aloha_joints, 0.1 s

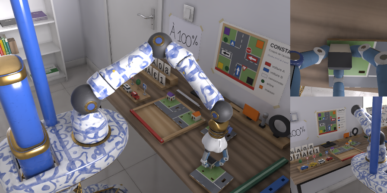R joints 4 57 -59 99 58 60 27, 414 -332 32, 0 0 -100, -35 -94 0, 29, tips 0 -22 147, 21 14 146, -18 10 146. Torso joints 486. Base. Camera -178 -778 827, 44 69 -57, 84 -54 0
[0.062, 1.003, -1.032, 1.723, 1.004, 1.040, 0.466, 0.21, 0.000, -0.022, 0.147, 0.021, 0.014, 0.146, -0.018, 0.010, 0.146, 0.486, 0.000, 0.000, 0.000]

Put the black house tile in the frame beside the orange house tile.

[0.048, 1.008, -1.061, 1.722, 1.013, 1.063, 0.461, 0.10, 0.000, -0.005, 0.139, 0.004, -0.001, 0.136, -0.004, 0.002, 0.138, 0.487, 0.000, 0.000, 0.000]
